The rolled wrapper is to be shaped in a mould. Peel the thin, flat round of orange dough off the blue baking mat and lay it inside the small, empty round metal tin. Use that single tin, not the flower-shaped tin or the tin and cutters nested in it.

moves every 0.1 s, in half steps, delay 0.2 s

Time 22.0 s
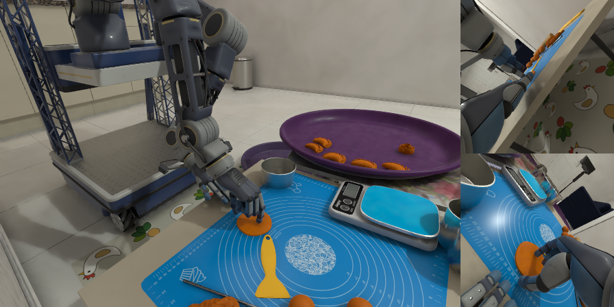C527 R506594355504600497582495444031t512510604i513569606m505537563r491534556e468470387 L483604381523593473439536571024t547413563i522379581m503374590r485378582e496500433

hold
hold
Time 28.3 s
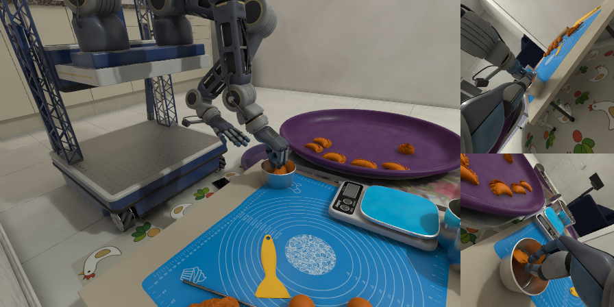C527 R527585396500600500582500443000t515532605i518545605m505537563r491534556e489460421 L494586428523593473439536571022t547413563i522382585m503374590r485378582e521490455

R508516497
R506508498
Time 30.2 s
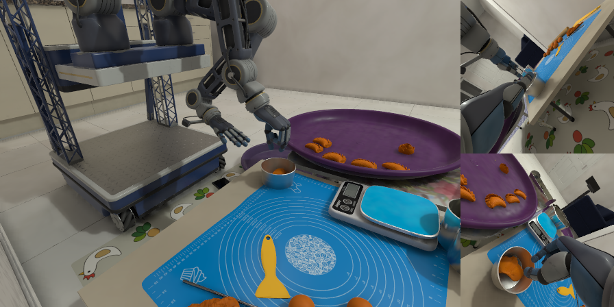C527 R528563397499600501582501443006t512527605i513552605m505537563r491534556e485441423 L494586427523593472439536571022t547413563i522382585m503374590r485378582e521490455

R493472505
hold
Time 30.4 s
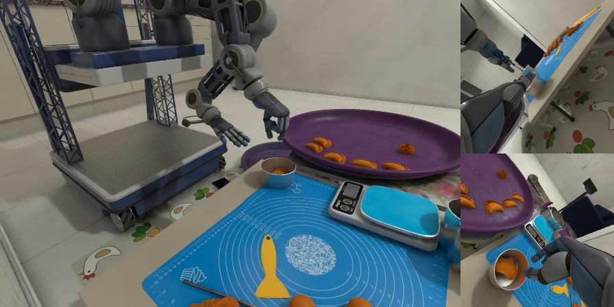C527 R527559397499600501583502444006t512527605i513552605m505537563r491534556e483436424 L494586427523593472439536571022t547413563i522382585m503374590r485378582e521490455

hold
hold
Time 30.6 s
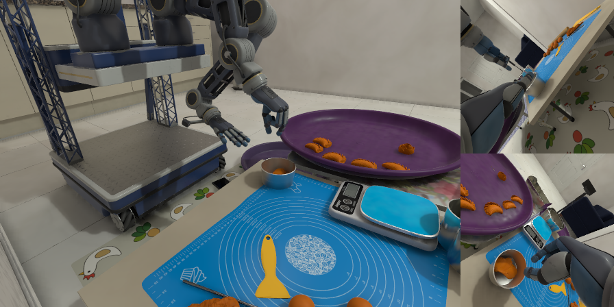C527 R527558397498600501582502444006t512527605i513552605m505537563r491534556e483435424 L494586427523593473439536571022t547413563i522382585m503374590r485378582e521490455

hold
hold
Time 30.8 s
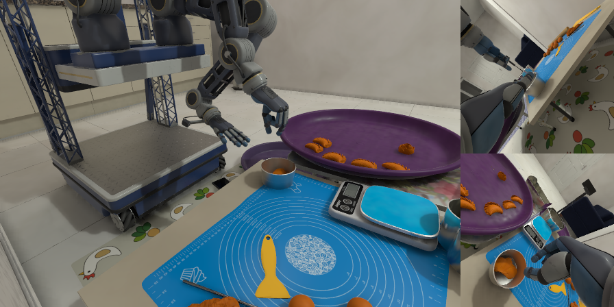C527 R527559397498600501582502443006t512527605i513552605m505537563r491534556e483435424 L494586427523593473439536571022t547413563i522382585m503374590r485378582e521490455

hold
hold
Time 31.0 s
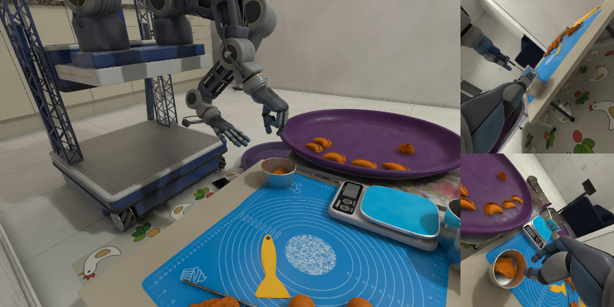C527 R527559397498600501582502443006t512527605i513552605m505537563r491534556e483435424 L494586427523593473439536571022t547413563i522382585m503374590r485378582e521490455

hold
hold
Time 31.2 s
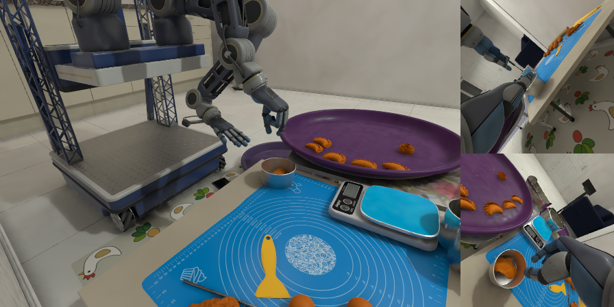C527 R527559397498600501582502443006t512527605i513552605m505537563r491534556e483435424 L494586427523593473439536571022t547413563i522382585m503374590r485378582e521490455

hold
hold
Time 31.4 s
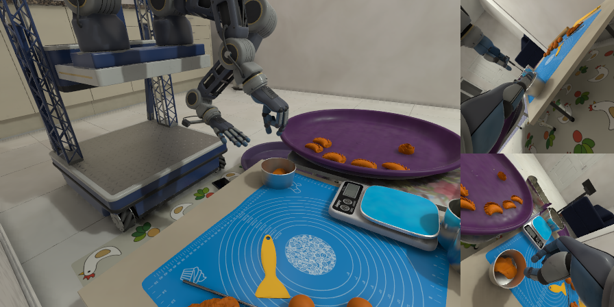C527 R527559397498600501582502443006t512527605i513552605m505537563r491534556e483435424 L494586427523593473439536571022t547413563i522382585m503374590r485378582e521490455

done
